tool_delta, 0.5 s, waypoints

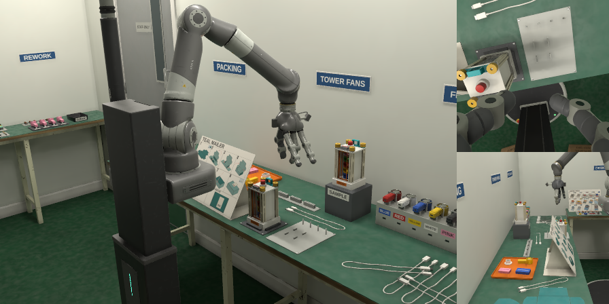R 202 554 1648, 0 100 0, 41 0 -91, 40, tips 0 -33 176, 30 125 157, 0 30 178, -30 124 158. Base. Camera 881, -1 31 95, 100 4 0

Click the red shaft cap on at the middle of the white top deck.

R507517498499500500501t500500500i500499500m500501500r500501499 B500500500
